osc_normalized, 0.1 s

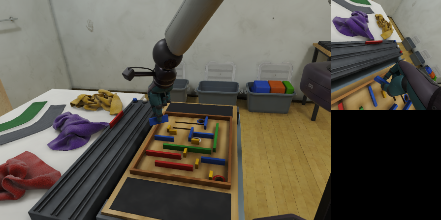R 533 -190 130, -4 13 -99, 23 -96 -13, 0, tips 15 38 124, 16 57 126, 7 44 67, -10 41 60, -21 41 54. Base. Camera 561 451 481, -7 -89 -45, -99 11 -6

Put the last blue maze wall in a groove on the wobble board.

[-0.096, -0.032, -0.011, 0.015, 0.016, -0.168, 1.00, 0.000, 0.000, 0.000, 0.000, 0.000, 0.000, 0.000, 0.000, 0.000, 0.000, 0.000, 0.000, 0.000, 0.000, 0.000, 0.000, 0.000, 0.000]
